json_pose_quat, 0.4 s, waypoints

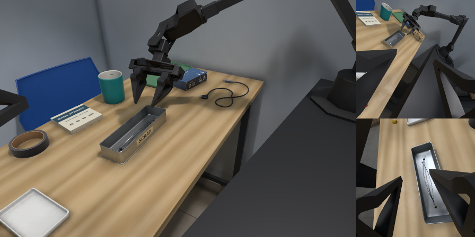R 469 -81 110, -19 67 -71, 97 24 -4, 49. L 303 246 293, 26 -90 -36, -82 -40 41, 66. Camera 44 279 415, 55 -63 -55, -76 -65 -1
{"right": {"position": [0.469, -0.081, 0.110], "rotation": [0.309, -0.578, -0.723, -0.219], "gripper": 0.049}, "left": {"position": [0.303, 0.246, 0.293], "rotation": [0.433, 0.753, -0.336, 0.363], "gripper": 0.066}}

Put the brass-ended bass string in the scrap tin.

{"right": {"position": [0.444, -0.109, 0.159], "rotation": [0.341, -0.570, -0.708, -0.240], "gripper": 0.066}, "left": {"rotation": [0.433, 0.754, -0.336, 0.363]}}
